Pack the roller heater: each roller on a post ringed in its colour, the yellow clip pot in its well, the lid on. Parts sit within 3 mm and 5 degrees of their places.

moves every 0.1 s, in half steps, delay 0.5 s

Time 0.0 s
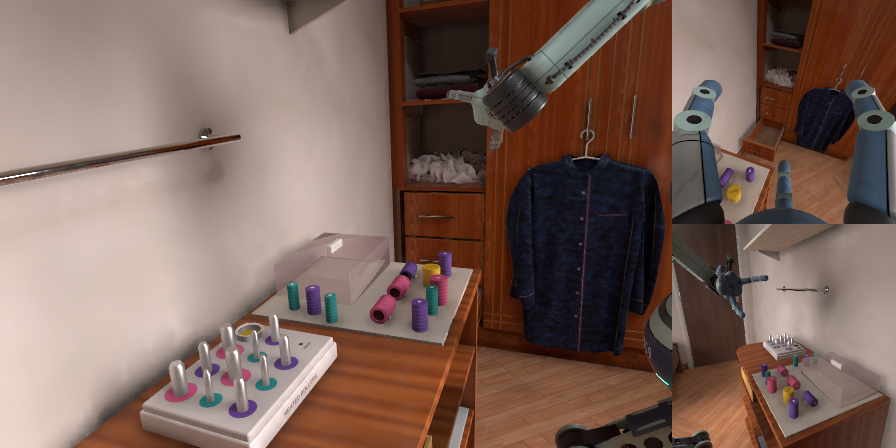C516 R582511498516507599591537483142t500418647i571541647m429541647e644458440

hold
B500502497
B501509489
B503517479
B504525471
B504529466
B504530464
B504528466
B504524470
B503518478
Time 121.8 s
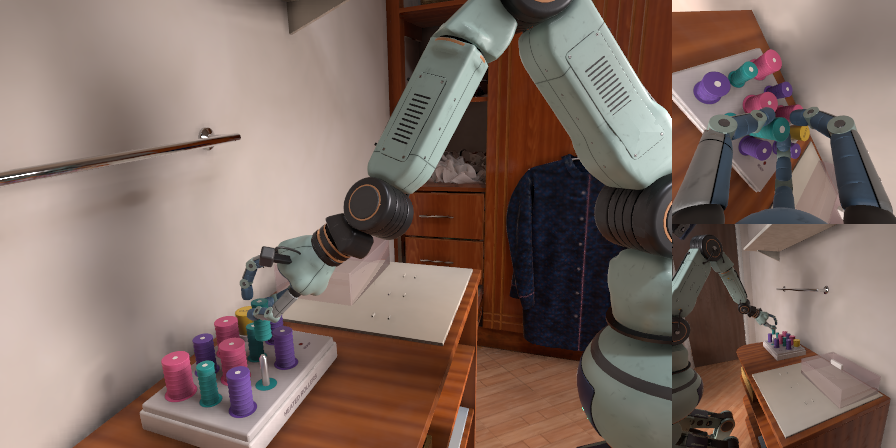C516 R465576413422559521496461592022t500480646i514508644m482510646e567470415

R501514502503500501500
R503526501
R500528500503500501500
R500526500
R500528500
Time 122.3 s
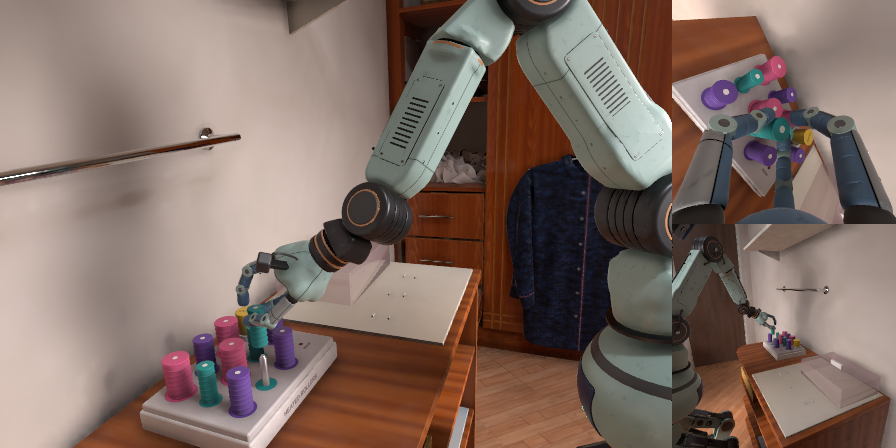C516 R465576411422559520495462592022t500480646i514508644m482510646e565471414

R502534499
R500542500
R500550500
R500542500
R502530499t500503499i499499500
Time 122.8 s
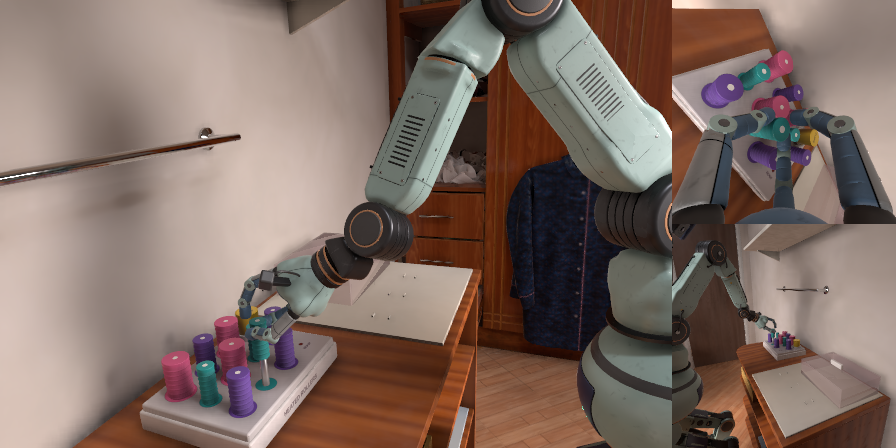C516 R465583411422558522495460592022t500480646i514508644m482510646e561474413

R503514501
R503504501
Rt500503499
hold
Rm501496499
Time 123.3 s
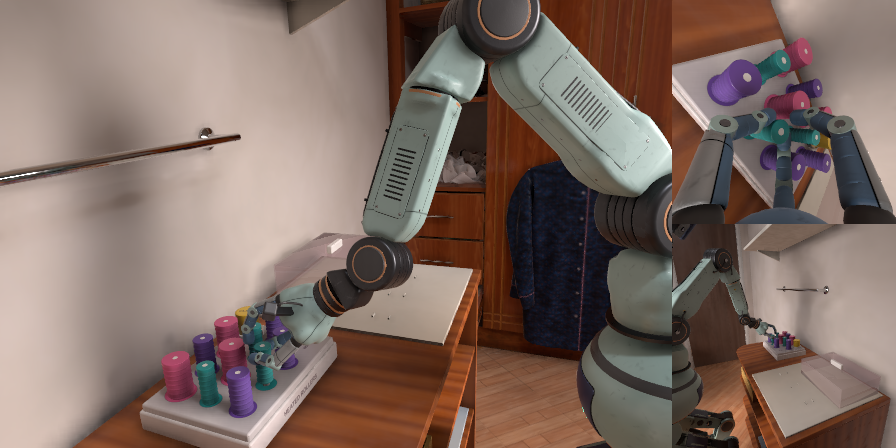C516 R465594411422558522495460592020t500481646i514508644m484510646e553481411

Rt500501500m500499500
Rt500499500i501501500m499501500
Rt500497500i503502500m497502500
Rt500495500i505503501m495502500
Rt500492500i507504502m493503500
Ri507504502m495502500
Ri506503501
Rt500499500i504502501
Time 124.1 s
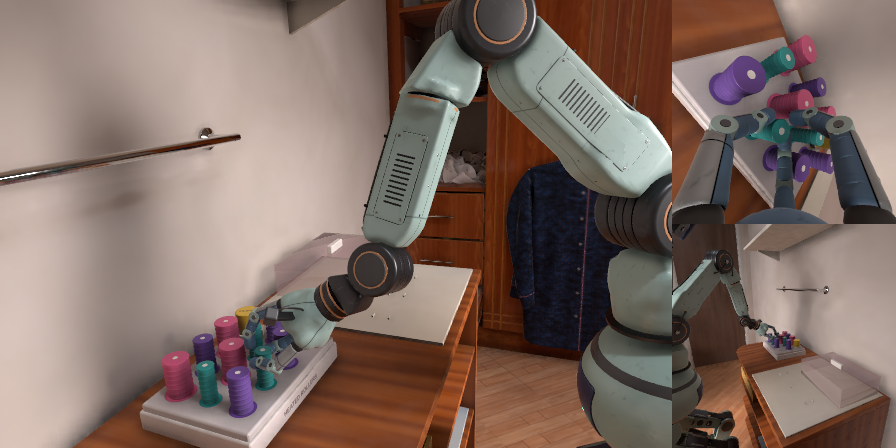C516 R465595411422558521495460592021t500480646i514508644m483511646e552482411

hold
hold
R500472500500500504500i501501500
R502446508501498506500
R509440540504496500500
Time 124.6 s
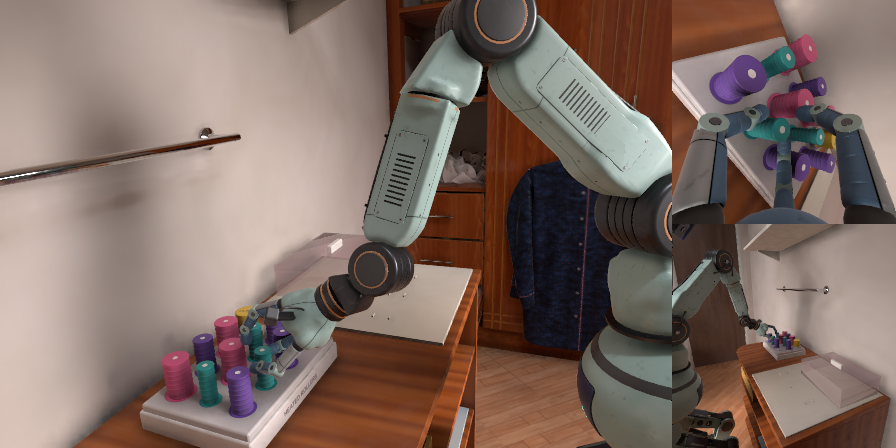C516 R465595411422558521495460592038t500472646i522513646m476514646e552482411

R515450575507494492500i499500500
R519464596511492486500t500504499i495497499m504497499
R521478604513492480500t500501500i500500501m499500500
R521486606513492478500t500503499i496498499m504498499
R521490606513490476500t500499500i501500500m499501500
R521492608509488473500t500502499i496498498m504498499
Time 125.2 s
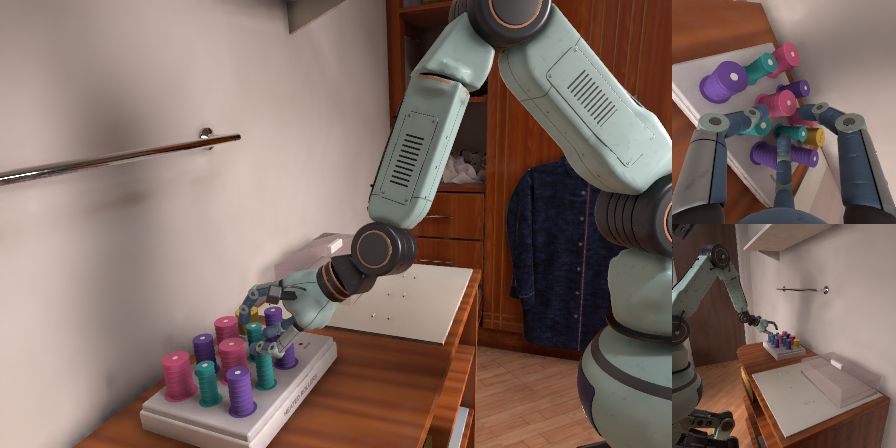C516 R466585417421557521494458590040t500472646i524514646m476514646e562474416

R518494607502488472500t500500501i502501501m499500501
R519496605494492470500t500500501
R521500604487492470500i502501501m498501501
R521502606493486472500
R521502608503478474500
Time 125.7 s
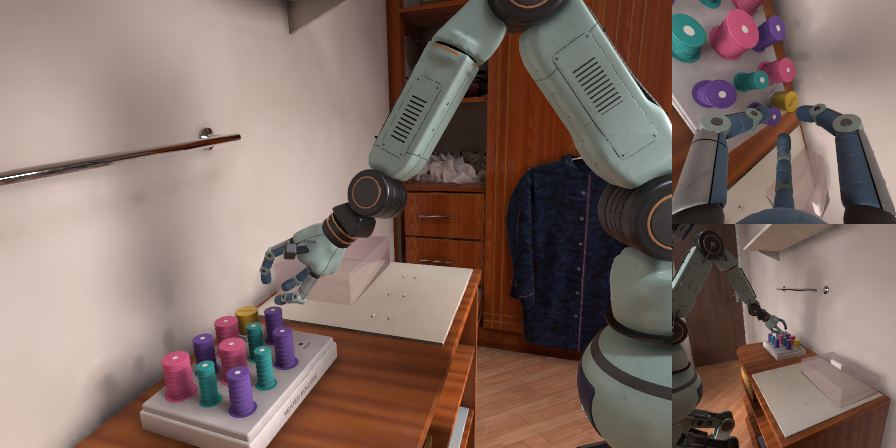C516 R472580445431569521476451584034t500474646i521512646m478513646e571469426

R522502607508476476500
R522502607509474478500
R520504606507472479500
R519506609507472479500
R521506608507474479500
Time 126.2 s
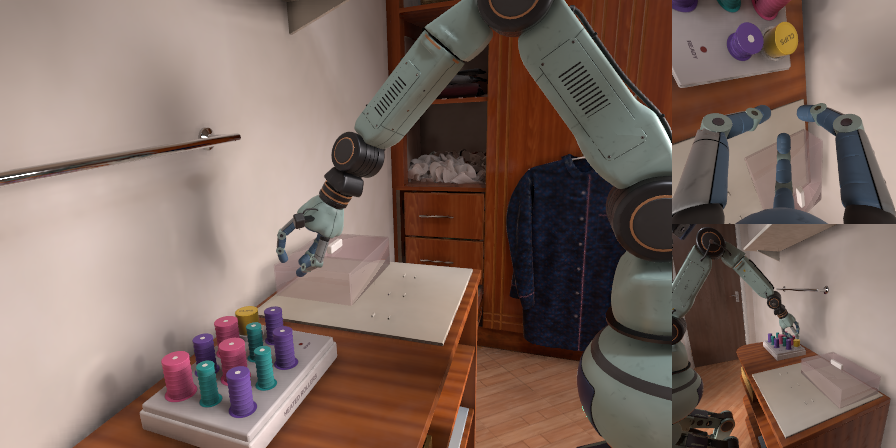C516 R478579474450586511455464581036t500474647i522513647m478513647e570472437

R521506608506474481500
R521506608506476481500
R520508606505478484500
R520510602507480487500
R520512597508482489500
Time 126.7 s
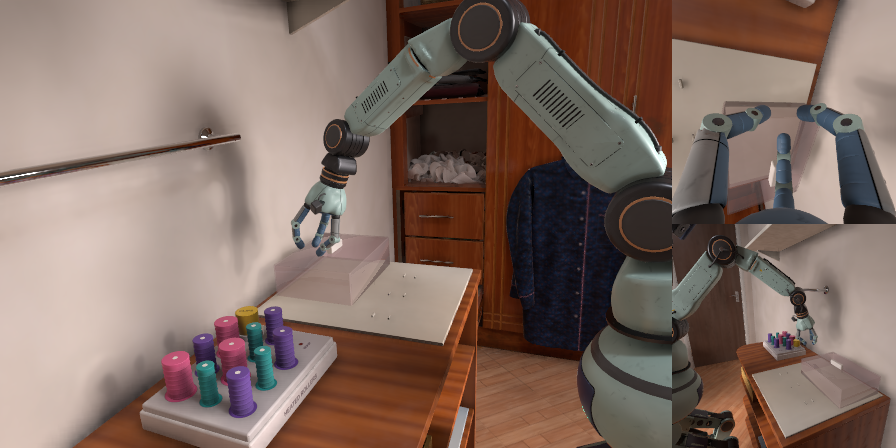C516 R484580500465594506431470566036t500474647i522513647m477513647e565480449

R514510578507488492500
R510510555504492496500
R505506529
R502502508502500499500
hold
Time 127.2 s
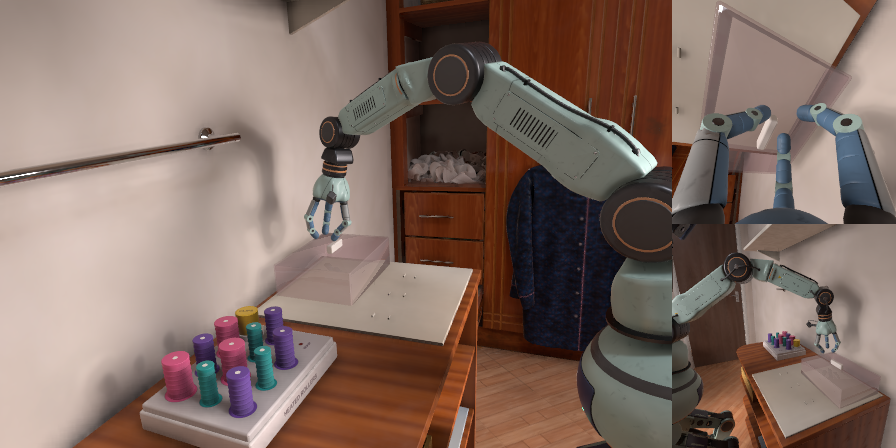C516 R491582532481598505413481546036t500474647i522513647m477513647e560500468

hold
R501514497
R504528496
R504536498
R502534499t500505500i496498500m504498500
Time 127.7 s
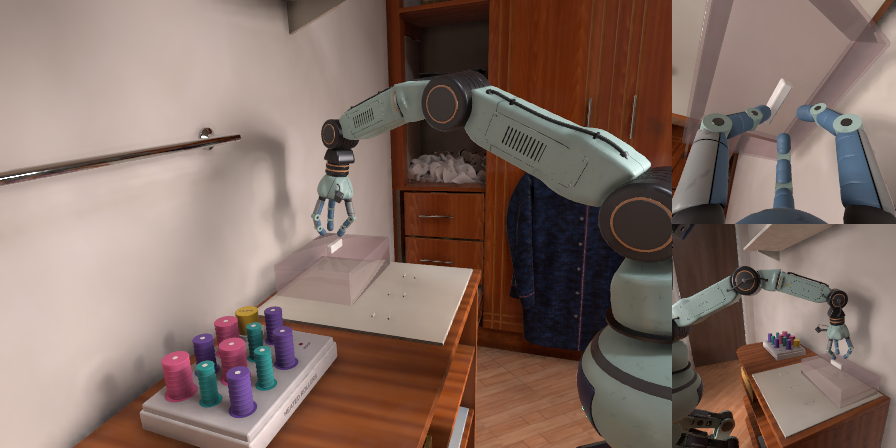C516 R494584542484598507410483541036t500474647i522513647m477513647e559507473

R500528500
R500520500t500505500i496498500m504498500
Rt500505500i496497500m504498500
R500504500t500505500i496497500m504498500
Rt500500499i495497500m504497500
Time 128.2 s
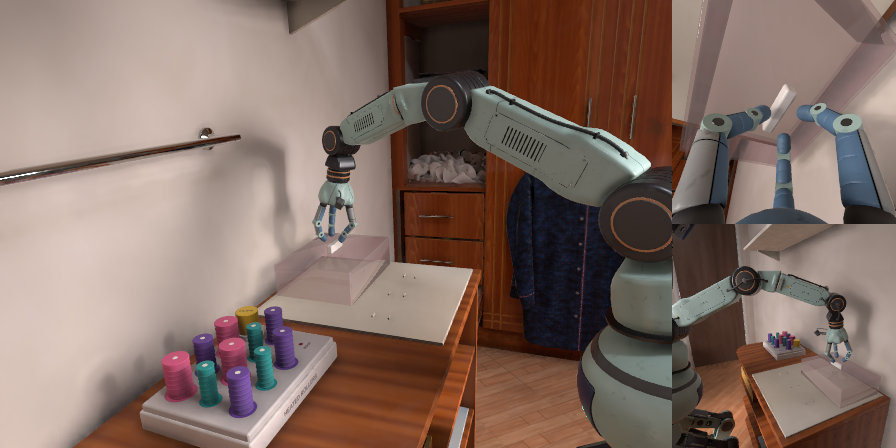C516 R494589542484598507410482541036t500474647i522513647m477513647e559507473

Ri495497500m505497500
R500502500t500500499i494496499m505496499
Rt500500501i494496499m506496499
Rt500499500i494496499m505496499
Rm505496499
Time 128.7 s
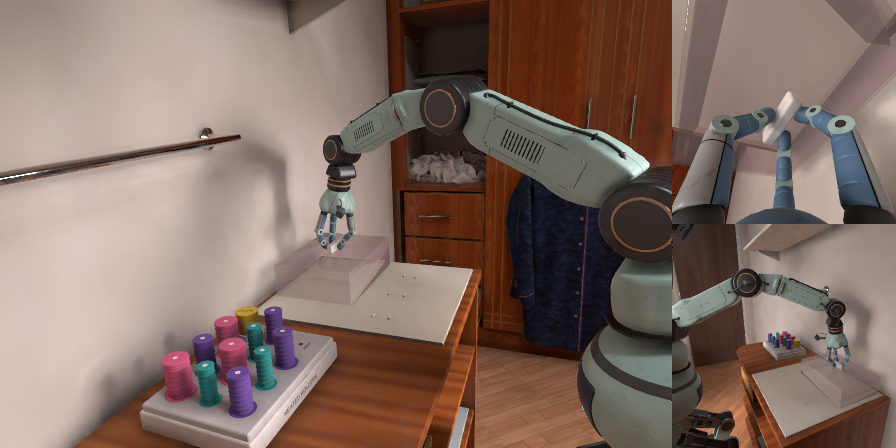C516 R494594542484598507410482541024t500481647i517510647m483511647e558509474

Rt500511495i487491492m512492492
Rt500522490i477485482m523486483
R500498500t500529484i470481472m529482473
R498488501497500495500i473482474m526482476
R498474501496500487500i474482475
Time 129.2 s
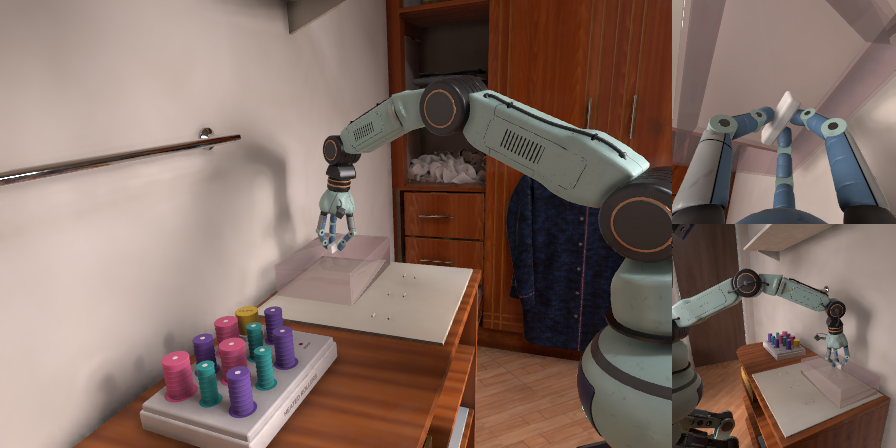C516 R494594542484598507410482541018t500478647i512508648m488508647e558509474

R496454502495500485500
R497434499493500486500i475482477m525483478
R500426500
R500434500
R500458500
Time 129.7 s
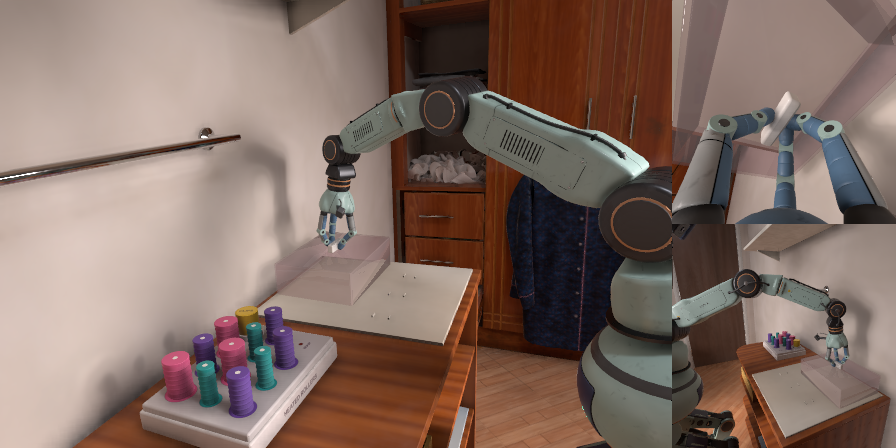C516 R494593542486599506410485541008t500480646i505506644m495506644e558510474

hold
Rt500528484
hold
R500496496
R504486476
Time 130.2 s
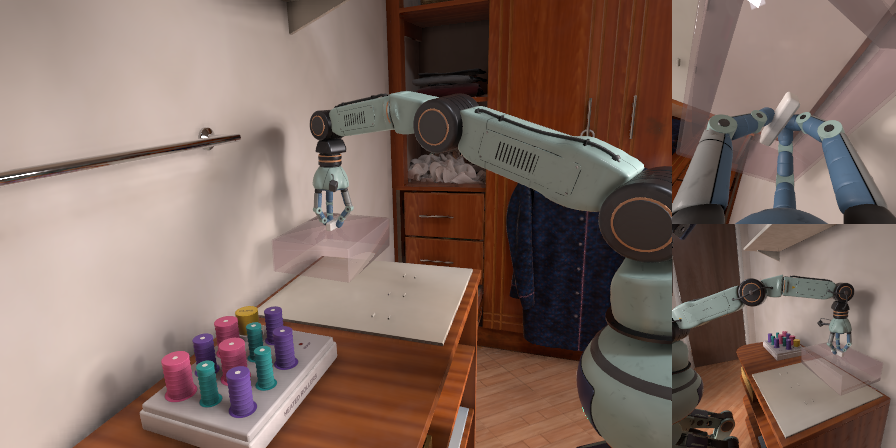C516 R494577542495600502409495541008t500480646i505506644m495506643e556517476

R507474452
R509468424
R507470403499500498500
R502474392
R498478389
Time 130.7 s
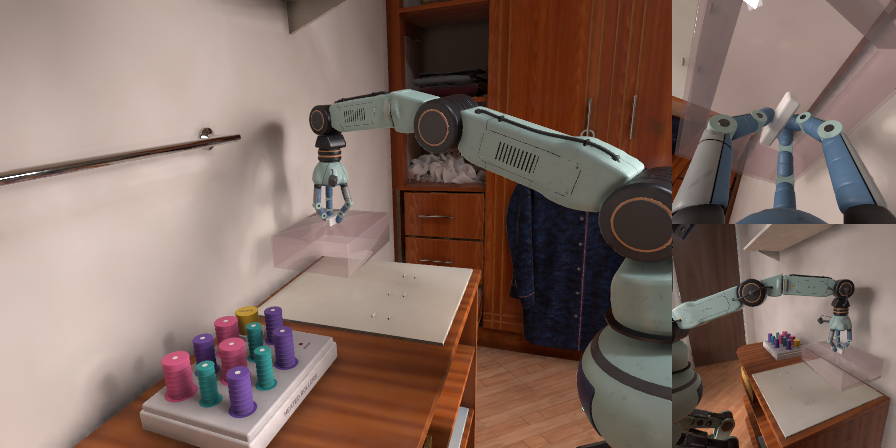C516 R494576541495600502409495541008t500480646i505506644m495506643e556513474

R492482390499498498500
R488484392
R484484392499500498500
R480484394
R475486396499500498500
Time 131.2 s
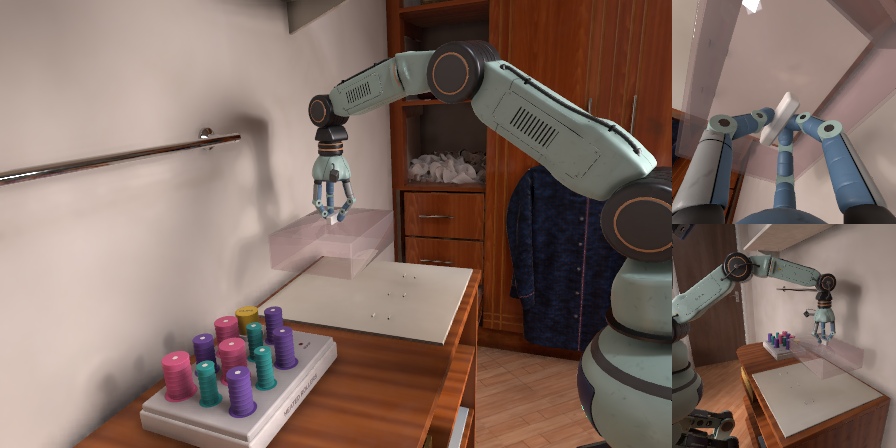C516 R495569520495600502409495541008t500480646i505506644m495506643e560492460

R472488395
R466488396
R462490396499498498500
R458490398
R453492401497500499500
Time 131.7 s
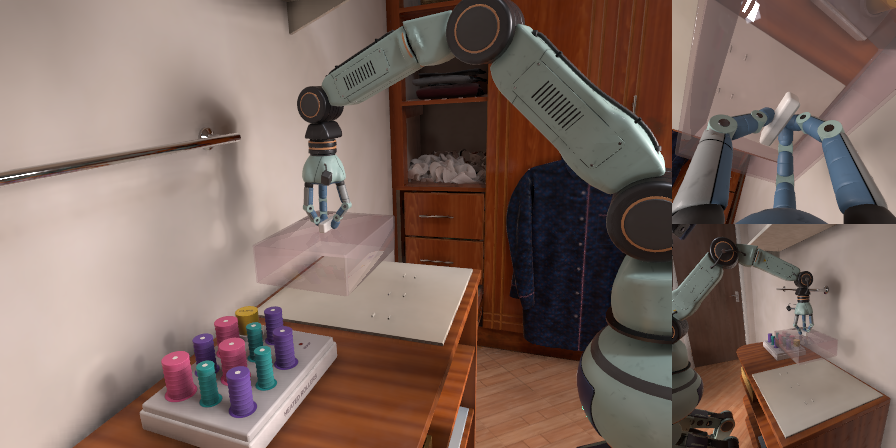C516 R491565488496600503409496541008t500480646i505506644m495506643e564478442

R448494405497500499500
R446496406
R441498409
R436498411
R433502419
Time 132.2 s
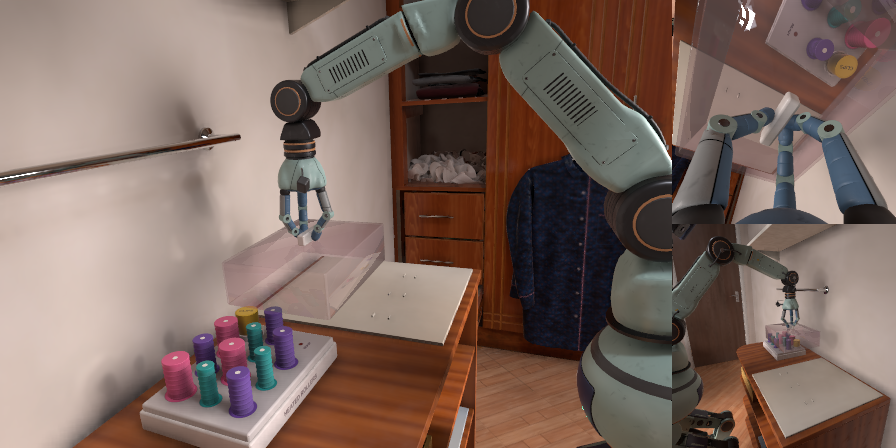C516 R481563460498600503409497540008t500480646i505506644m495506643e561477432

R435508428
R448514445
R464516464
R481510485500498500500
R494502496
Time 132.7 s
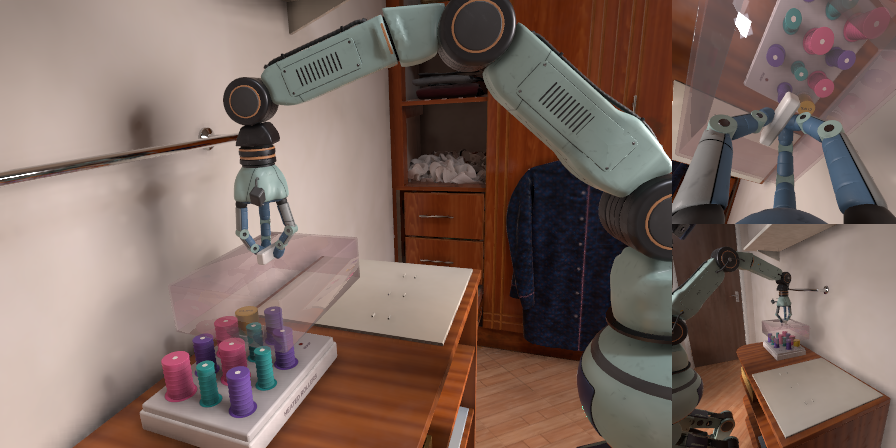C516 R466562437498600502408498540008t500480646i505506644m495506643e552483426

hold
hold
hold
hold
R503498501
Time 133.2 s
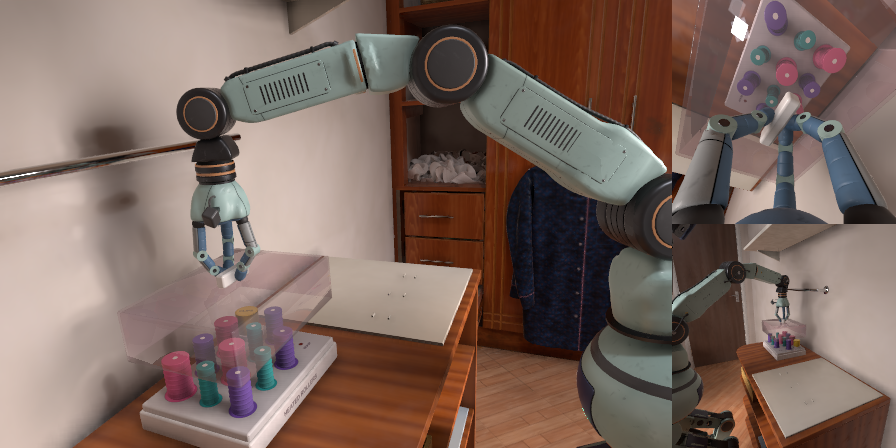C516 R454566425499600502408498540008t500480646i505506644m495506643e541495420

hold
hold
hold
R501516502497502499500
R504538503496502500500
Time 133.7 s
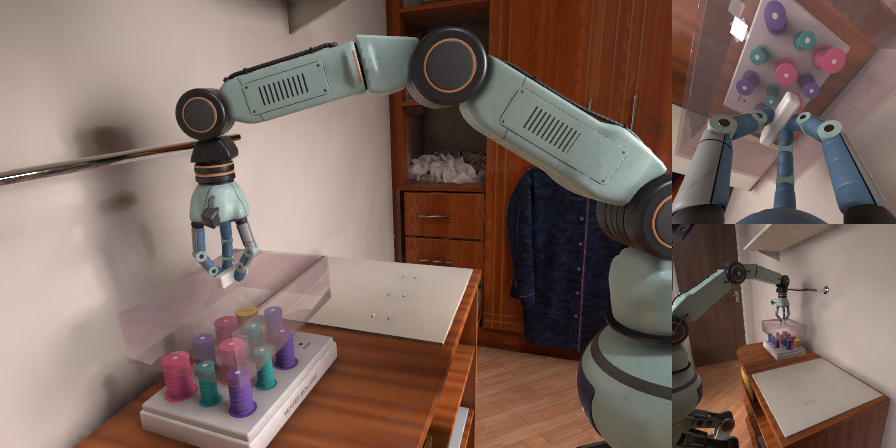C516 R454566425498600502408498540008t500480646i505506644m495506643e541495420

R502552504
R501556502
R502554499
R502546499
R502532499
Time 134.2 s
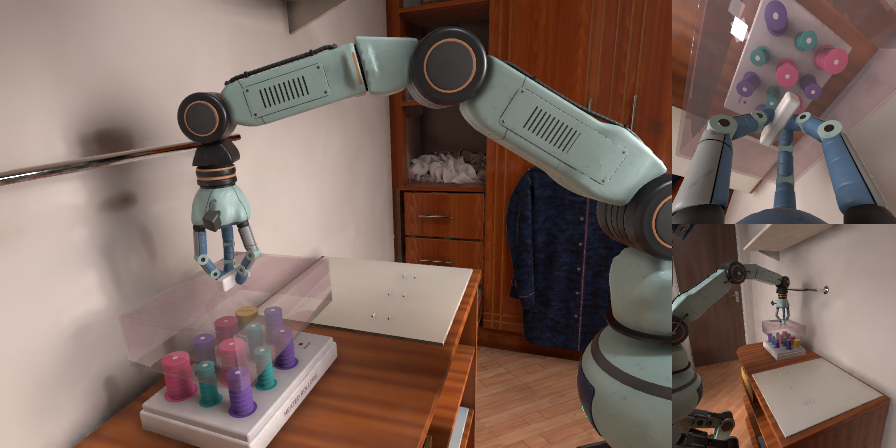C516 R454568425499600500409499540008t500480646i505506644m495506643e541495421

R500522500
R500518500
R500516500
R502514499
R502512499
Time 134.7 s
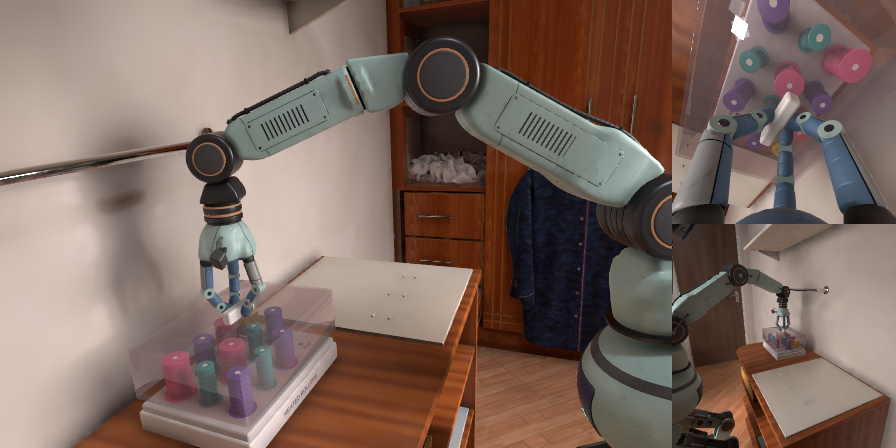C516 R455582425499600500409499540008t500480646i505506644m495506643e539497421

R500506500
hold
hold
R500502500t500515494i486490490m513491491
Rt500499500i499500500m501500500
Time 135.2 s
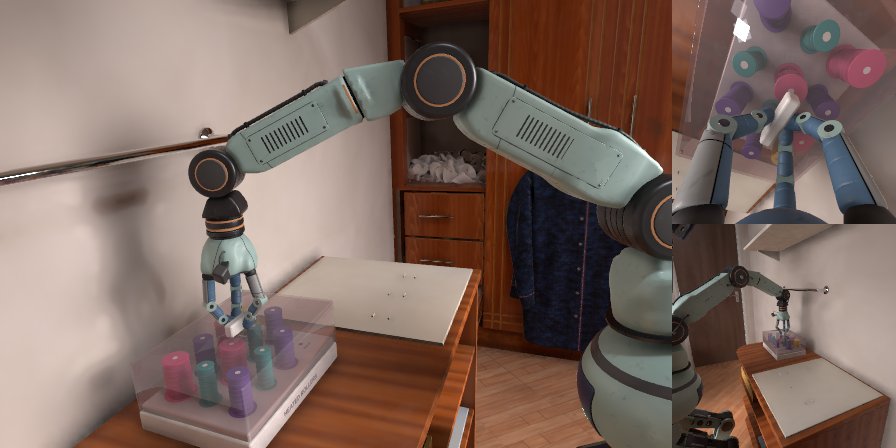C516 R455588425498600500409499540008t500480646i505506644m495506643e538499422

Rt500498500i502501500m498501500
Rt500497499i503502500m497502500
Rt500495499i510505500m491504500
Rt500494500i512505502m490504502
Rt500497500i511504502m490504502
Rt500503500m493502502
R500488500t500502500i505502500m494502501
